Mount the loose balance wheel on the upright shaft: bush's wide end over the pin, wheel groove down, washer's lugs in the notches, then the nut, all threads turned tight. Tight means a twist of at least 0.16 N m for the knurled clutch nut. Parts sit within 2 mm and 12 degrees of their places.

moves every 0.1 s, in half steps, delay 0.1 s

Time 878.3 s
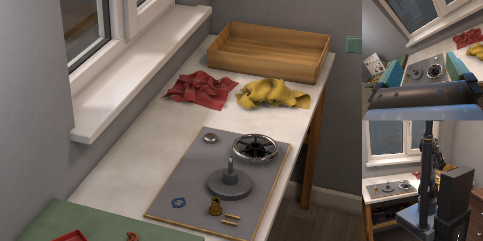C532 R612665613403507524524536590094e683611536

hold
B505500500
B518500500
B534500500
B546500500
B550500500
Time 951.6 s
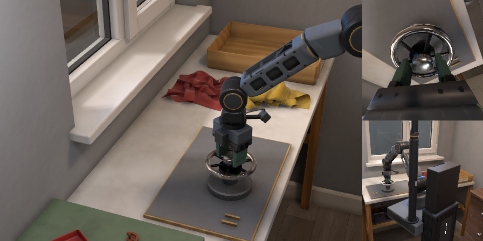C532 R533729567501600501577500436052e603630554

R500500500498388499500
R500500500501388498500
R500500500501386498500
R500500500500388500500
R500500500500388500500
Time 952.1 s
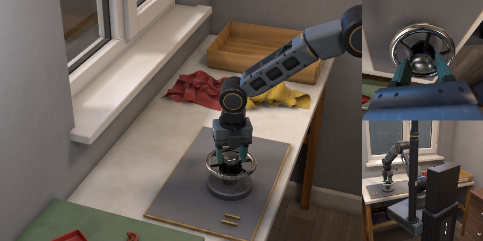C532 R533729567501600501595499531052e603631554

R500500500500388500500
R500500500501394498480
R499500502500430500500
R500500500500468500500
hold
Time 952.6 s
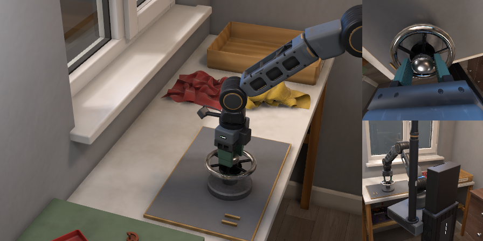C532 R533729567500600501551499586043e603631554

hold
hold
hold
R502500501500546500500
R502500501500590500500
R500500500500614500500
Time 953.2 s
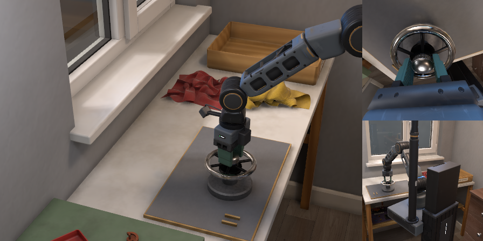C532 R533729567501600501574499567043e603631554

R500500500500614500500
R500500500499612502500
R500500500499614502500
R500500500499616502500
R500500500499616502500
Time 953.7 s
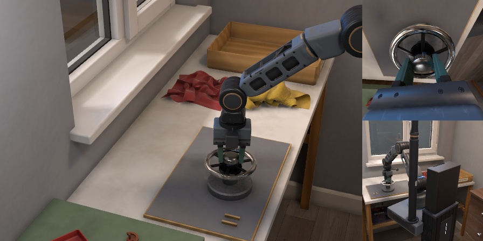C532 R533729567501600500596499472043e602631554

R500500500501616503500
R500500500501614503500
R500500500501612503500
R498500499502614501500
R498500499502614501500
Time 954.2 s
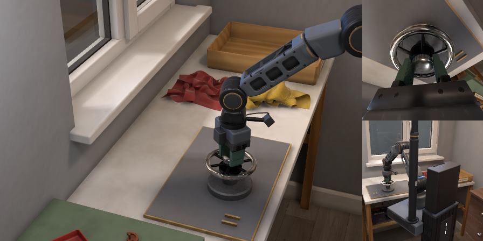C532 R534729567501600500525500403043e603631554

R499500502502612501500
R499500502502614501500
R499500502502614501500
R499500502502614501500
R499500502502614501500
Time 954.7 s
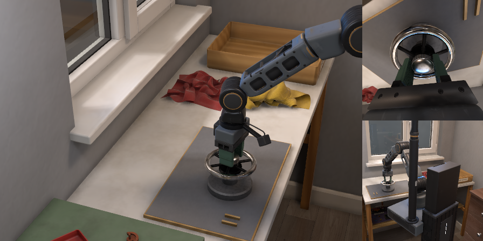C532 R533729567501600500431500428043e603631554

R499500502502614501500
R499500502502614501500
R499500502502614501500
R499500502500616500500
R499500502500614500500
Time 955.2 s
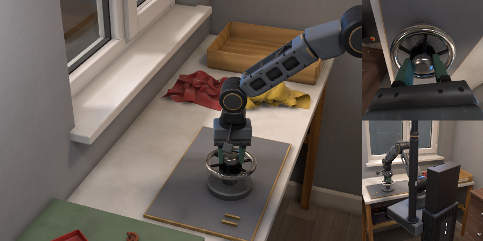C532 R533729567501600500402501521043e602631554

R501500503502612501500
R501500503502600501500
R501500503502586501500
R502500501502566501500
R502500501502550501500
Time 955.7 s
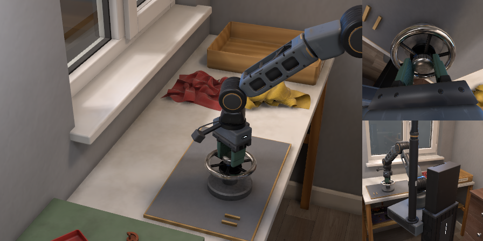C532 R533729567501600500449501586043e602631554

R502500501502536501500
R502500501502526501500
R502500501502514501500
hold
hold
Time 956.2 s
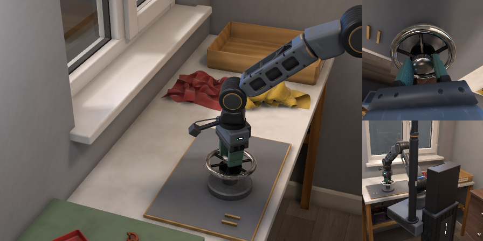C532 R533729567501600500467500594043e602631554

R502500501500502500527
hold
hold
hold
hold
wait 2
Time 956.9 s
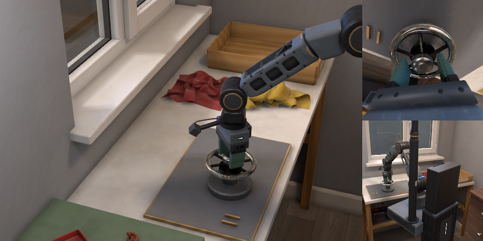C532 R533729567501600500467500595069e603631554

hold
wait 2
R502476501499500506500
R506454501497500514500
R513444505492500526500
R516448504488498532500
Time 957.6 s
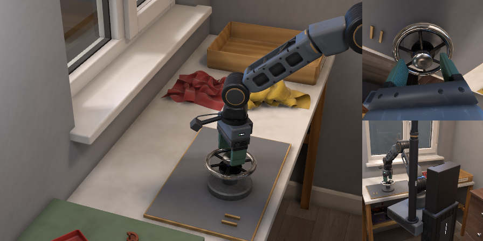C532 R534723567494600498467500595070e609625554

R518454505487498534500
R518458505487500534500
R518462508486500536500
R518464508486500536500
R519466506487500534500
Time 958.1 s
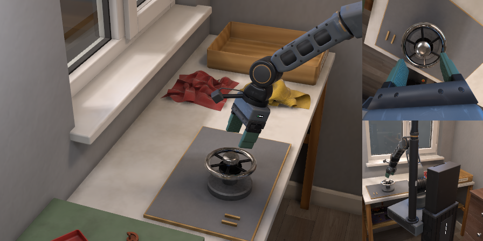C532 R539712569463592487467500594070e626616554

R520468505487500534500
R519470506488500532500
R518472508489500531500
R518476505492498526500
R516482504495498518500
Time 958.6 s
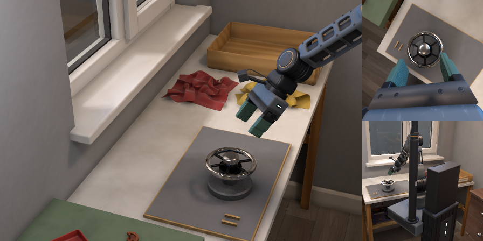C532 R544704570438576478467500594070e637613553

R511488504497500510500
R507492504497500505500
hold
R502500501
hold
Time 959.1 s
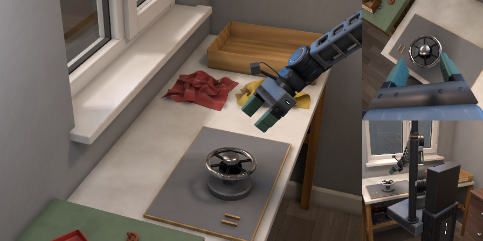C532 R546701571433570476467500594070e639612553

hold
hold
hold
hold
hold
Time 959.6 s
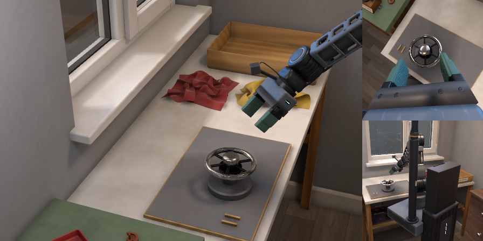C532 R546701571433571476467500594070e639612553

hold
hold
hold
hold
hold
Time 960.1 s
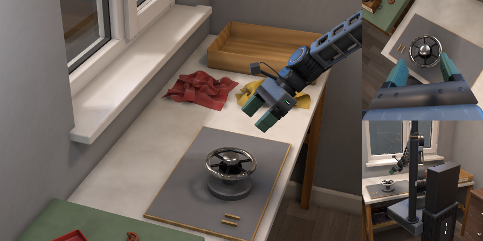C532 R546701571433571476467500594070e639612553

done
